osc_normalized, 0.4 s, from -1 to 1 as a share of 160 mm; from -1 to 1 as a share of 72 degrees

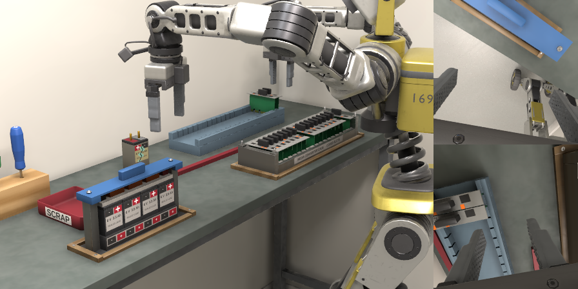R 406 -456 152, -1 -1 -100, -95 32 0, 50. L 419 381 265, 0 0 -100, 0 -100 0, 110. Base. Camera -183 1695 687, 33 -89 -32, -94 -35 -1

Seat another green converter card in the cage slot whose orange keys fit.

[0.360, -0.209, 0.004, 0.006, -0.006, -0.001, 0.09, 0.000, 0.000, 0.000, 0.000, 0.000, 0.000, -1.00, 0.000, 0.000, 0.000]
